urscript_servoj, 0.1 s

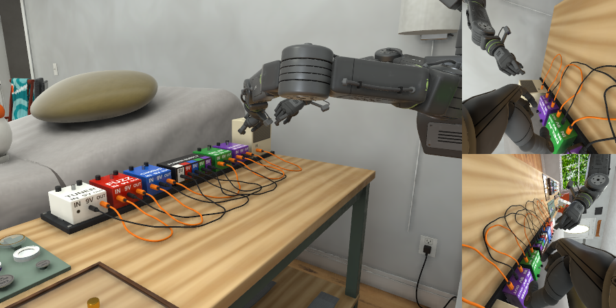R joints 107 36 -114 100 82 -25 -29, 596 -43 930, 63 0 -78, 1 100 0, 25, tips 14 13 90, 13 65 92, 5 37 62, -9 34 55, -18 32 50. L joints 104 54 -110 101 103 -28 -63, 598 162 932, 65 0 -76, 0 100 0, 25, tips 13 -13 90, 14 -65 92, 6 -36 63, -8 -34 56, -18 -33 50. Torso joints 623. Base. Camera -14 1040 1135, 59 -77 -25, -79 -61 -1
servoj([1.8660, 0.6306, -1.9826, 1.7523, 1.4290, -0.4294, -0.5038]) # right
rq_move(176) # right
set_thumb([0.014, 0.013, 0.090]) # right
set_index([0.013, 0.065, 0.092]) # right
set_middle([0.005, 0.037, 0.062]) # right
set_ring([-0.009, 0.034, 0.055]) # right
set_little([-0.018, 0.032, 0.050]) # right
servoj([1.8203, 0.9411, -1.9221, 1.7676, 1.8052, -0.4847, -1.1006]) # left
rq_move(175) # left
set_thumb([0.013, -0.013, 0.090]) # left
set_index([0.014, -0.065, 0.092]) # left
set_middle([0.006, -0.036, 0.063]) # left
set_ring([-0.008, -0.034, 0.056]) # left
set_little([-0.018, -0.033, 0.050]) # left
set_torso([0.623])
set_base([0.000, 0.000, 0.0000])

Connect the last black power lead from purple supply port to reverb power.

servoj([1.8762, 0.6460, -1.9823, 1.7777, 1.4251, -0.4400, -0.4938]) # right
rq_move(177) # right
set_index([0.014, 0.066, 0.092]) # right
set_little([-0.017, 0.032, 0.050]) # right
servoj([1.8322, 0.9550, -1.9348, 1.7857, 1.8075, -0.4849, -1.0991]) # left
rq_move(174) # left
set_ring([-0.008, -0.033, 0.056]) # left
set_torso([0.624])
